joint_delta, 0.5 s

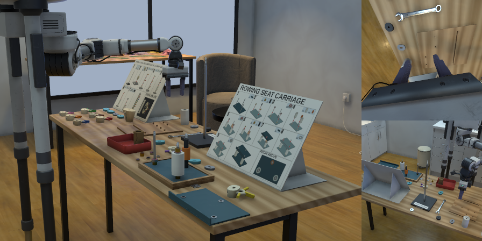R joints -55 92 87 86 87 94 60, 796 119 168, -2 -1 -100, -100 2 2, 58. Torso joints 593. Base. Camera -299 -1731 539, 51 83 -23, 85 -52 0

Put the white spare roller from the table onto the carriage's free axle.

R619484526195525476688503 B500500500
